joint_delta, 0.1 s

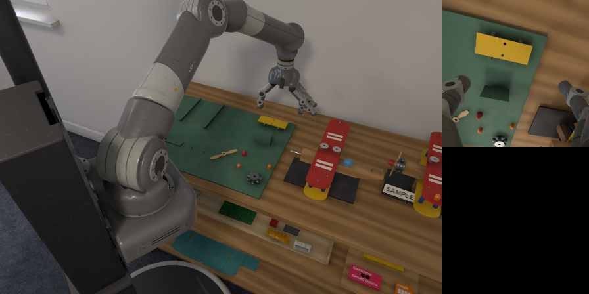R joints -36 59 -29 67 8 71 35, 711 240 890, 0 -1 -100, 66 -75 1, 132, tips 0 -79 176, 30 122 159, 0 77 179, -30 125 157. Torso joints 773. Base. Camera -50 -518 1636, 40 63 -67, 84 -55 -2

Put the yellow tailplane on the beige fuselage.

R492528495471516501554501i500503497m500500500r500500500
